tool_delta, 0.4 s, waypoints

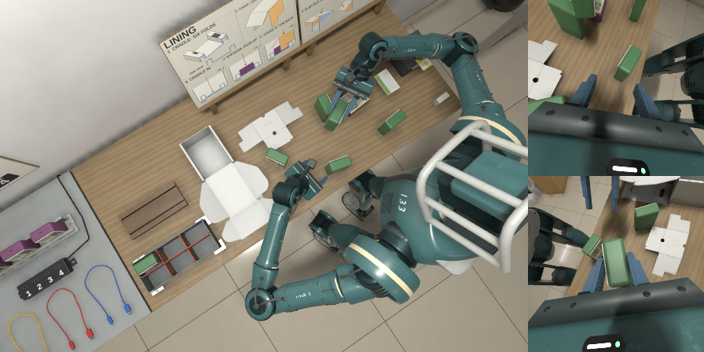R 233 1037 355, -30 73 -61, -89 0 45, 37. L 168 1109 177, 52 73 43, 65 -1 -76, 64. Base. Camera 1267, 0 99 14, 100 0 0

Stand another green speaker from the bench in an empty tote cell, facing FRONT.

R500500499500500500463 L538525571472500531500 B500500500
